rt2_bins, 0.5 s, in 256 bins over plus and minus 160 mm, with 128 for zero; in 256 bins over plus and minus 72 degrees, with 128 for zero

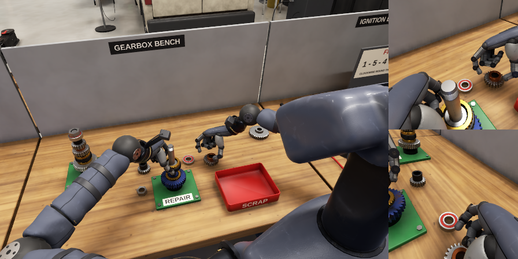R 605 -41 894, -24 40 -88, 86 50 0, 34, tips 15 13 114, 15 81 115, 6 43 74, -10 40 66, -21 39 59. L 554 107 954, -14 -45 -88, -96 29 0, 32, tips 14 -13 124, 14 -77 125, 7 -43 66, -10 -41 59, -21 -40 53. Camera -64 255 1572, 75 -28 -61, -37 -93 -2

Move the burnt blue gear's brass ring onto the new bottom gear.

0 104 195 150 128 128 128 155 128 128 128 128 128 128 128 128 128 128 128 128 128 128 128 129 129 184 128 128 128 208 128 128 128 128 128 128 128 127 127 127 127 127 128 127 127
